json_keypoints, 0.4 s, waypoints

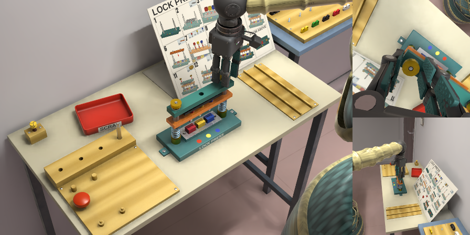R 694 -264 178, 0 0 -100, -33 94 0, 37. Base. Camera -97 509 1117, 56 -43 -71, -61 -79 0
{"arm": {"points": [694.5, -263.6, 297.7, 703.7, -290.8, 177.7, 684.8, -237.1, 177.6]}, "base": [0.0, 0.0, 0.000]}

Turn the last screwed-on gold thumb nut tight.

{"arm": {"points": [695.4, -263.7, 297.1, 701.9, -283.4, 177.1, 688.2, -244.4, 177.1]}}
